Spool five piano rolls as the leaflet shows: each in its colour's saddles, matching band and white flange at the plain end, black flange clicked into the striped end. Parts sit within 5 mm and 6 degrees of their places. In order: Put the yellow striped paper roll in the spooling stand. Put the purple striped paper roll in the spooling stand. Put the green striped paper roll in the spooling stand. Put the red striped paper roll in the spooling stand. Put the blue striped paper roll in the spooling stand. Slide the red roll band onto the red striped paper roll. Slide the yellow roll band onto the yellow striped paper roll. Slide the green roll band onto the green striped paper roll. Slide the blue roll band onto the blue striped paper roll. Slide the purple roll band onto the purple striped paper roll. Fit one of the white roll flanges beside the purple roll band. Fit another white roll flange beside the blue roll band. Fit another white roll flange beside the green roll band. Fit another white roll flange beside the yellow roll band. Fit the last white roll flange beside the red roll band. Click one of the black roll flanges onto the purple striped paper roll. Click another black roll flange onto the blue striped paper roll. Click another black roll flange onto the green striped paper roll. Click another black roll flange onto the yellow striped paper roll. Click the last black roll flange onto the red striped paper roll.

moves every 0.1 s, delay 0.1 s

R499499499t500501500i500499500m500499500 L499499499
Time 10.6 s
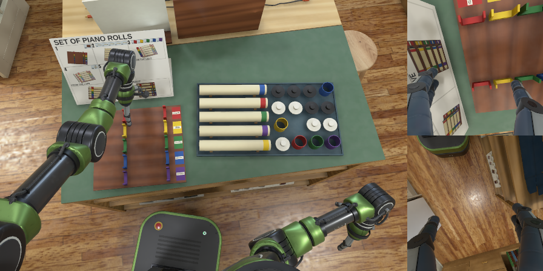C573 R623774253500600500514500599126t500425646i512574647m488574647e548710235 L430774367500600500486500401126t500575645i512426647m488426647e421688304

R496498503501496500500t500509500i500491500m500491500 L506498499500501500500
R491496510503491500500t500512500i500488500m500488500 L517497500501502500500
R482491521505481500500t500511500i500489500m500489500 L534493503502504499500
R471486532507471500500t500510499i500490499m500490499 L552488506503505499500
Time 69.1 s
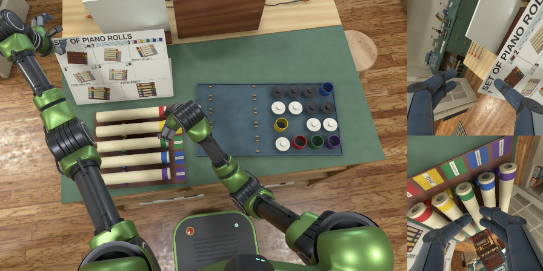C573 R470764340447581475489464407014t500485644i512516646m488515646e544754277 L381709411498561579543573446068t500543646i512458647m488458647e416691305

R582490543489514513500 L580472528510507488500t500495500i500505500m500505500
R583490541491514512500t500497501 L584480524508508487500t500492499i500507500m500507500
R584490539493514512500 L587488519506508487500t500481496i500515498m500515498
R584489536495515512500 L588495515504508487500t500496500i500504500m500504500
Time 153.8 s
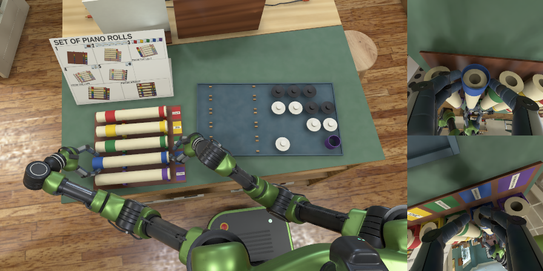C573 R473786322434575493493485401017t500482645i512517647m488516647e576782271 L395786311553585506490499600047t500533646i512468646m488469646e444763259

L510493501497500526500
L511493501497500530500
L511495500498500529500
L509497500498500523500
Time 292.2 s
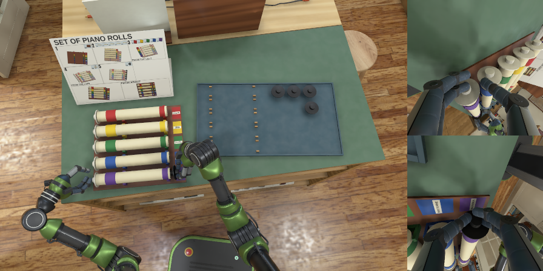C573 R478787304468587464535475410009t500485645i512504644m488518647e538776242 L388785298545574549509441580018t500518645i512483646m488483647e429791218

R499501499500500504500
R500500499500500504500
R500500499500500504500
R500500499500500504500
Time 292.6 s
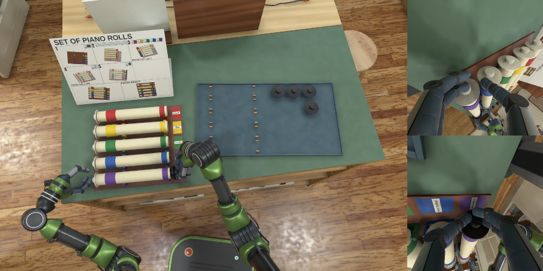C573 R477787304464586464536477410009t500485645i512504644m488518647e540777242 L388785298545574549509441580018t500518645i512483646m488483647e429791218

R499501498500500505500
R499501498500500505500
R498501499500500505500
R498500499499500504500
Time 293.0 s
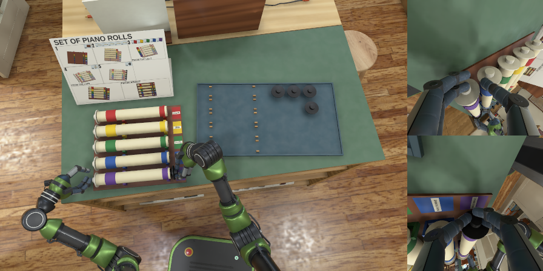C573 R477788304460584464537479410009t500485645i512504644m488518647e541778241 L388785298545574549509441580018t500518645i512483646m488483647e429791218

R498501499499500504500
R498501499499500504500
R497501498500500504500
R496500498500500503500
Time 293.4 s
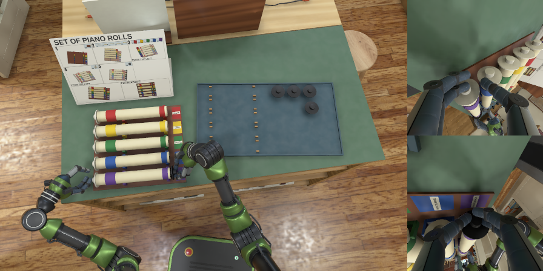C573 R476788304457582463538479410009t500485645i512504644m488518647e541778241 L388785298545574549509441580018t500518645i512483646m488483647e429791218

R496500498
R496499499
R495499499
R495499499
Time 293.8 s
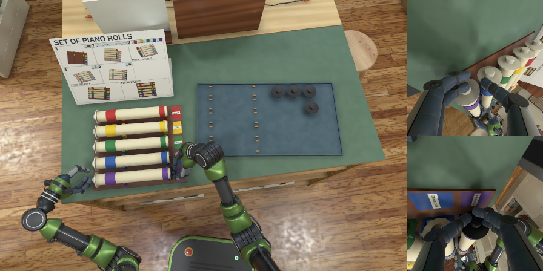C573 R474788304455581463538480410009t500485645i512504644m488518647e541779240 L388785298545574549509441580018t500518645i512483646m488483647e429791218

R495499498t500505498
R495499498t500506498i500499500m500491497
Rt500507497i500498499m500489496
Rt500508497i500497499m500488496
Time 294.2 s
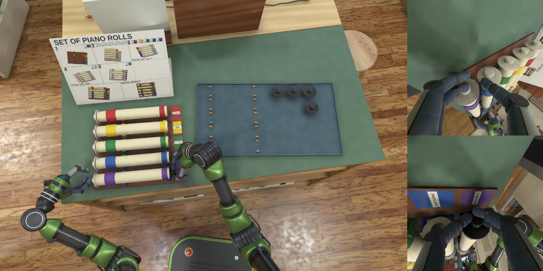C573 R473789304456581463538480410008t500487645i512504644m488519647e541778240 L388785298545574549509441580018t500518645i512483646m488483647e429791218

R501499499t500508497i500497499m500486496 L501499499500500500500
Rt500509497i500497499m500485495
hold
Rt500509496i500498499 Lm500501500
Rm500485495
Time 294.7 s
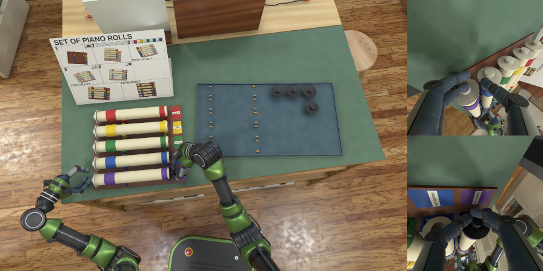C573 R473788304455581463539480410005t500487645i512500643m488519647e541778240 L388785298545575549509441581018t500518645i512483646m488483647e429791218

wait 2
L500499499
Rt500508497
Rt500504499m500493498 L499499499
Rt500499500m500501500
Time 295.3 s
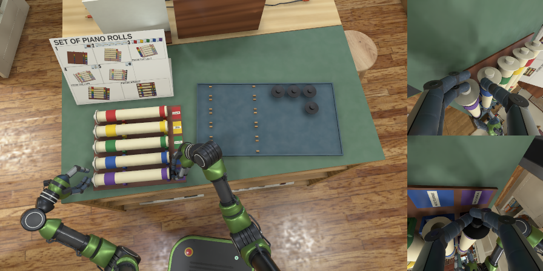C573 R473788304455581463539480410005t500487644i512499643m488519647e541778240 L388785298545575549509441581018t500518645i512483646m488484647e429791218

R501499498t500498500i500502500m500502500
Rt500497500i500504501m500503500
Rt500496500i500505501m500503500
R501499499t500492500i500515502m500506500
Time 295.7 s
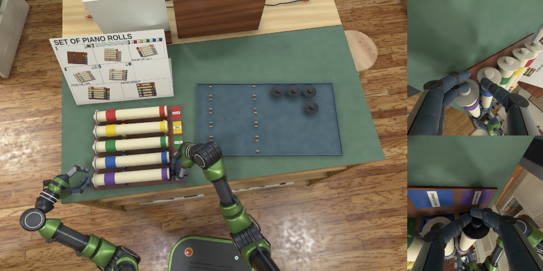C573 R473788304455581463538480410010t500485645i512501643m488521647e541779240 L387785298545575549509441581018t500518645i512483646m488484647e429791218

Rt500491500i500517502m500503499
Rt500490501i500515503m500499500
Rt500492501i500510502m500497499
Rt500494501
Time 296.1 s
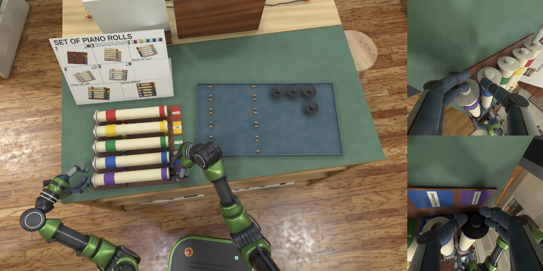C573 R473788304455581463538480410028t500476645i512517646m488524647e541779240 L387785298545575549509441581018t500518645i512483646m488484647e429791218

R505495499
R511488500t500497501i500502500
R516473504502501500500t500502500
R516456510505504499500t500505500
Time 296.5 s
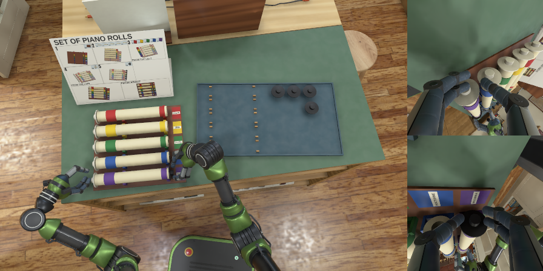C573 R475787304455581463538480410033t500472646i512521646m488522646e541779240 L387785298545575549509441581018t500518645i512483646m488484647e429791218

R515451526513510497500
R515459547523517495500
R519470562532523493500
R526476570537527491500
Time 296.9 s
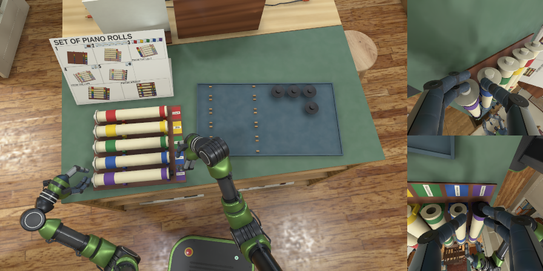C573 R480774314455587482527494404029t500477645i512522646m488522646e541775245 L387785298545575549509441581018t500518645i512483646m488484647e429791218

R534480570540527488500
R542483567542527486500
R551485561542526483500
R560485553540525480500
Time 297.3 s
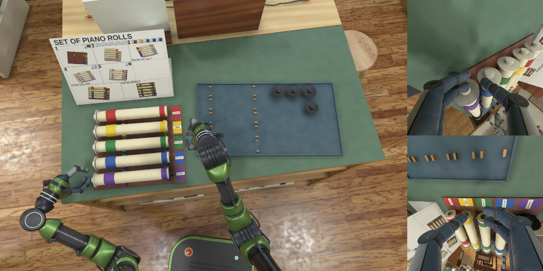C573 R490768338468589531500533406028t500477645i512522646m488522646e540776243 L387785298545575549509441581018t500518645i512483646m488484647e429791218

R567483544538524476500
R572480536537523472500
R572478528536520468500
R571476523535516465500
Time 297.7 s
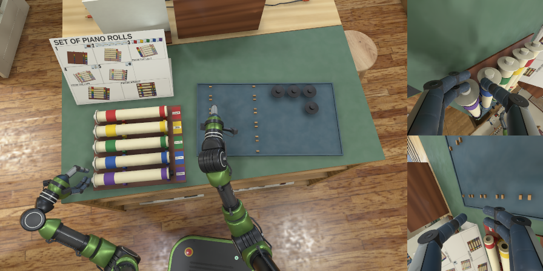C573 R515761355507569572492573432028t500477645i512522646m488522646e543781237 L387785298545575549509441581018t500518645i512483646m488484647e429791218

R566477520532510461500
R561483520529503458500
R555495523522494458500
R552507528515486461500
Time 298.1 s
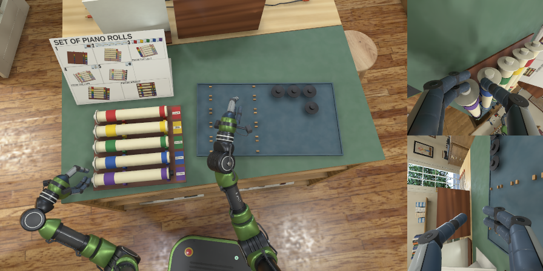C573 R534754361533537587518588456028t500477645i512522646m488522646e548785233 L387785298545575549509441581018t500518645i512483646m488484647e429791218

R550513529509482468500
R547510525506482476500
R544505520504483482500
R547498517503483481500
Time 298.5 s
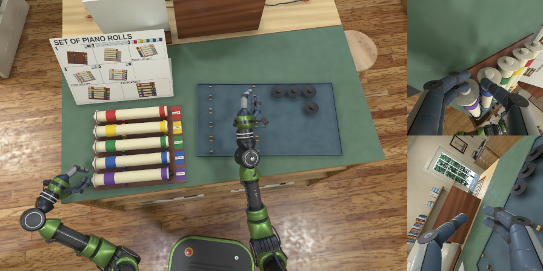C573 R550756372525514596555579474028t500477645i512522646m488522646e560787232 L387785298545575549509441581018t500518645i512483646m488484647e429791218

R555492516502483475500
R564492515499484467500
R568499513494487460500
R570511509488491456500
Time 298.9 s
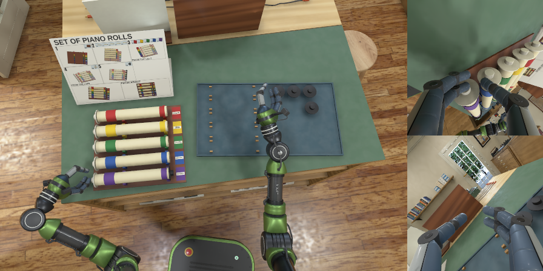C573 R568754377512508599581556486028t500477645i512522646m488522646e570785237 L387785298545575549509441581018t500518645i512483646m488484647e429791218

R572522505481496455500
R575529501476500457500
R578532495472503461500 Lm500499500
R577530489470503466500
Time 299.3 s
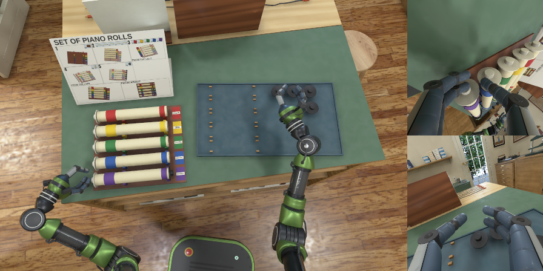C573 R588761379515520597597514482028t500477645i512522646m488522646e578781241 L387785298545575549509441581018t500518645i512483646m488484647e429791218

R570525484469502472500
R557518482472500479500
R541512482477499486500
R526507486484499492500
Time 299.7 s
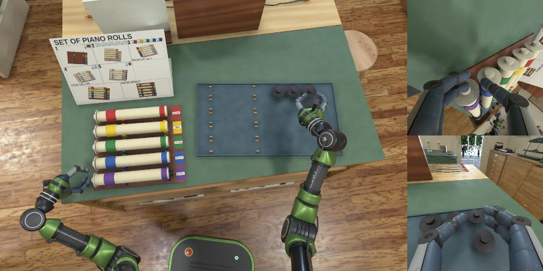C573 R609769374525543587596479482028t500477645i512522646m488522646e586776247 L387785298545575549509441581018t500518645i512483646m488483646e429791218

R514503491490500496500 Lm500501500
hold
hold
hold
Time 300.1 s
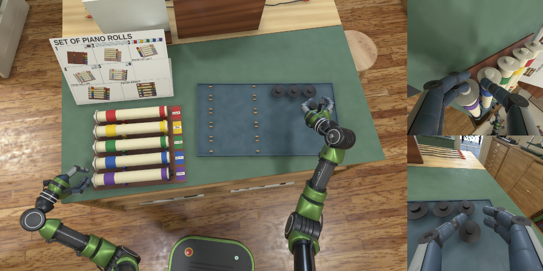C573 R614771371527551581595472485028t500477645i512522646m488522646e588773249 L387785298545575549509441581018t500518645i512483646m488483647e429791218

hold
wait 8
R500510501
R500522503501499500500
R499532503
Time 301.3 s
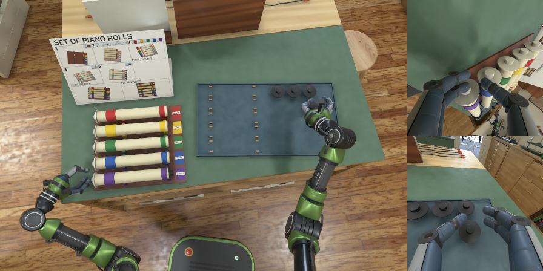C573 R614771372528551581595472485028t500477645i512522646m488522646e588773249 L387785298545575549509441581018t500518645i512483646m488483647e429791218

R500535501
R500531500
R500525499t500504500i500497500m500497500
R501515499t500505500i500496500m500496500
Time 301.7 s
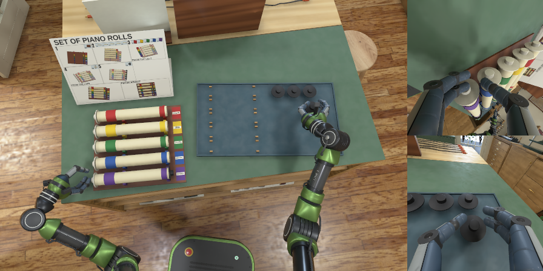C573 R614782373527551582595472486028t500477645i512522646m488522646e587775247 L387785298545575549509441581018t500518645i512483646m488484647e429791218

R501508499t500505500m500496500
Rt500505500i500496500m500496500 Lm500500501
Rt500505500i500496500m500496500
Rt500505500i500496500m500495500
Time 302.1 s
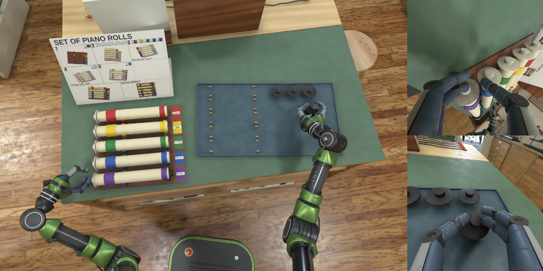C573 R614786373527551582595472486020t500482646i512518646m488519646e587776246 L387785298545575549509441581018t500518645i512483646m488484647e429791218

Rt500501500i500496500m500501500 Lm500499500
R500500499i500496501
Ri500496500m500500499
Ri500495500
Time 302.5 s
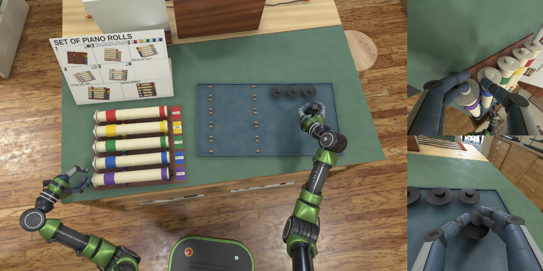C573 R614786373527551582595472486015t500484646i512514646m488519647e587776246 L387785298545575549509441581018t500518645i512483646m488484647e429791218

Rt500499500i500494500 Lm500500499
hold
Ri500495500
Rt500503499i500499499m500498499
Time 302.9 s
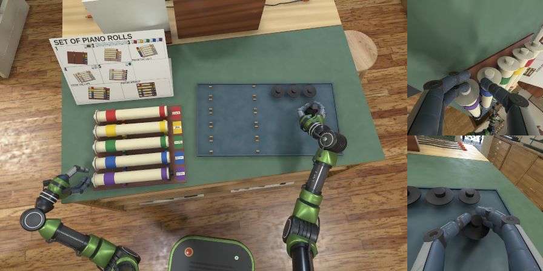C573 R614786373527551582595472486013t500484646i512508647m488519647e587776246 L387785298545575549509441581018t500518645i512483646m488483646e429791218

Rt500508497i500496497m500494498
Rt500513495i500493496m500490497
R501498499t500510496i500495497m500491497
R501488499t500504499i500499500m500493498 L500499499
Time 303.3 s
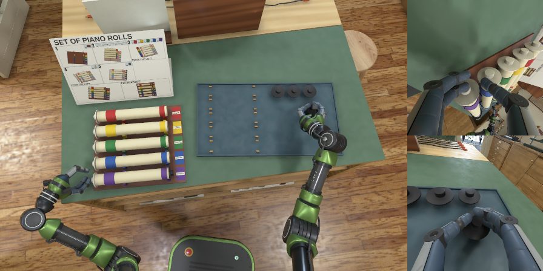C573 R614786373527551582595472486008t500487644i512504644m488519646e587776246 L387785298545575549509441581018t500518645i512483646m488483646e429791218

R500474499t500501500i500503501m500493498
R496454499498500502500
R488441499495501504500
R466444496487504510500t500503499
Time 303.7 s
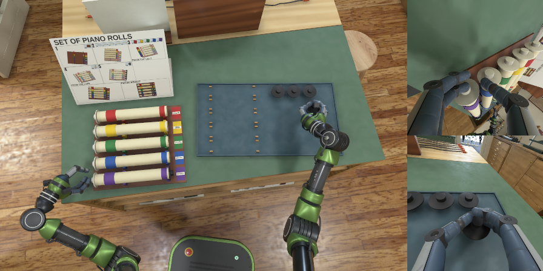C573 R613780373527551582595472486008t500487645i512503644m488520647e588775248 L387785298545575549509441581018t500518645i512483646m488483646e429791218

R444457493479506517500
R426474488474509521500
R419485483472512523500t500505498i500499500m500493498
R416493478472514523500t500506498i500498500m500492498
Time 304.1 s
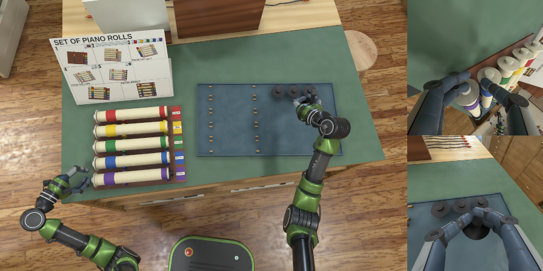C573 R599765371522569569598484485008t500487645i512504644m488519647e585767257 L387785298545575549509441581018t500518645i512483646m488483646e429791218

R416497474473515523500t500507497i500497499m500490497
R417500471473516522500t500508497i500496499m500489497
R418502469474517521500t500509496i500496498m500488496
R419503467473519520500m500487496
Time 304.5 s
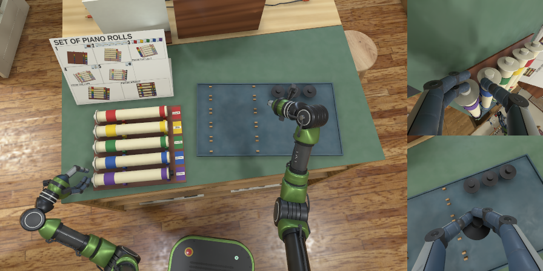C573 R572765363511590543596502471006t500488644i512502644m488520647e575763263 L387785298545575549509441581018t500518645i512483646m488483646e429791218

R420503465473521519500i500498499
R421503463472523519500
R421502462472524518500m500486495 L500499500
R421501463471526517500 L494499502
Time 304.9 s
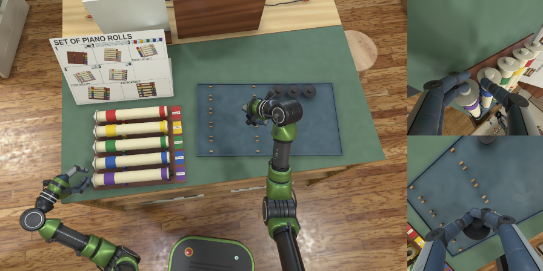C573 R546766352497599514586510449004t500488644i512499643m488520647e565762264 L387785298545575549509441581018t500518645i512483646m488483646e429791218

R421501464470528516500 L489499507
R420501467471529515500 L488499520
R419502469472528514500 L491498533
R418504471474526513500 L495498538
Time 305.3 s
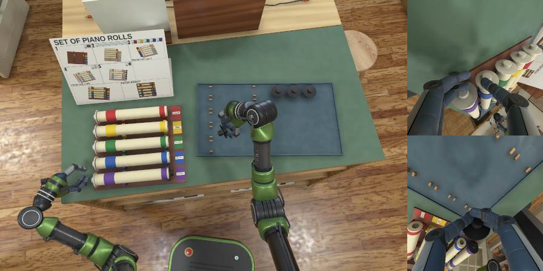C573 R520767340479597485565503424004t500488644i512499643m488520647e555761264 L384785300545574549509441581018t500518645i512483646m488483646e426790220

R419506473476523513500 L498498535
R426507475479519512500 L503498525
R436508477483515510500 L507498515
R454510481489510507500 L509498507
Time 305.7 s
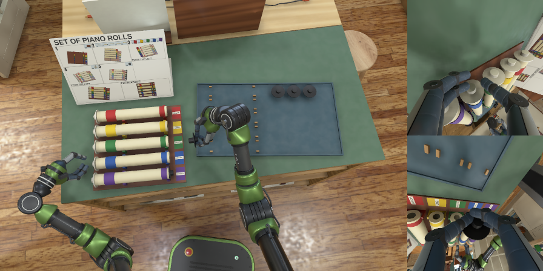C573 R491769331458585467542486411004t500488644i512499643m488520647e544762261 L383785312545575549509442581018t500518645i512483646m488483646e423787226

R470512486t500506498i500500501m500487495 L510499503
R485510491t500502500i500503502m500490497 L508499501
R494506495499501501500t500501501i500504502m500491498
hold
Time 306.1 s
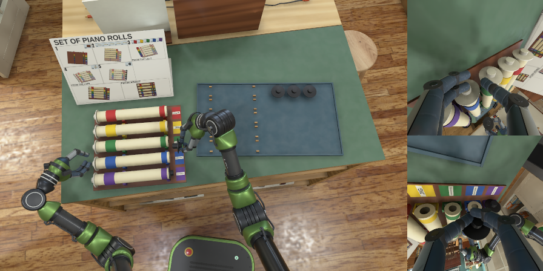C573 R481772327452580464537481409005t500488644i512500644m488519647e542763258 L386785314545575549509441581018t500518645i512483646m488483646e424788226

Rt500503499m500493498
Rt500505498
hold
hold
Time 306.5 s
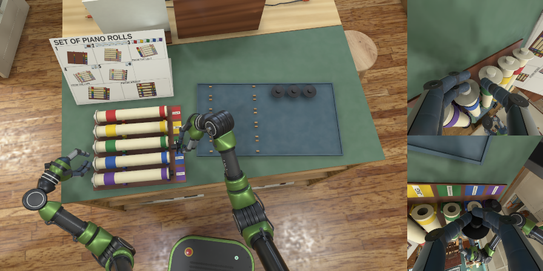C573 R480773326452580463537481409008t500486646i512503645m488518647e541764258 L386785314545575549509441581018t500518645i512483646m488483646e424788226

hold
hold
R500507496497500497500
R500516492494500492500
R499526488491500488500
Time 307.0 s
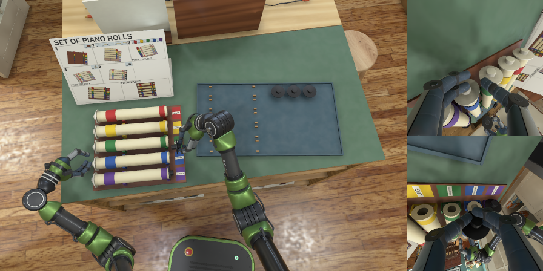C573 R480773326452580463537480409008t500486646i512503645m488519647e541764258 L386785314545575549509441581018t500518645i512483646m488483646e424788226

R499532486490499485500
R499530487491499486500
R498524489492499488500
R497516493
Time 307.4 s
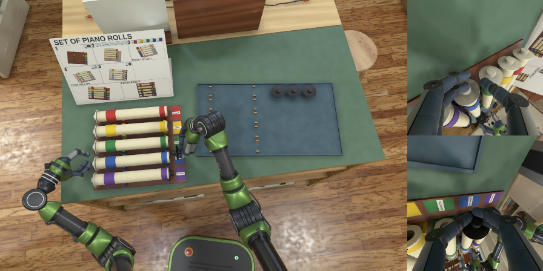C573 R480782322464581454534466412008t500486646i512503645m488519647e538762258 L386785314545575549509441581018t500518645i512483646m488483646e424788226

R495510495
hold
hold
hold
